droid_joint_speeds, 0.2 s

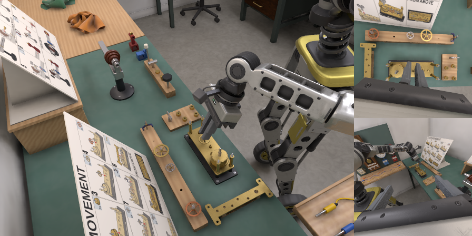R joints 46 44 -19 105 -60 83 -44, 411 -125 1196, -6 94 -35, 100 7 1, 110. L joints 33 68 -37 117 -126 82 52, 448 346 968, 39 9 -91, 22 -97 0, 11. Torso joints 475. Base. Camera 505 816 1536, 2 -68 -73, -100 4 -6

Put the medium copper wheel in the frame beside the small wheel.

[-0.01, 0.01, 0.01, 0.00, 0.01, 0.00, -0.01, 0.00, -0.06, 0.26, 0.16, -0.57, 0.28, -0.27, -0.27, 0.90, 0.000, 0.000, 0.000, 0.00]
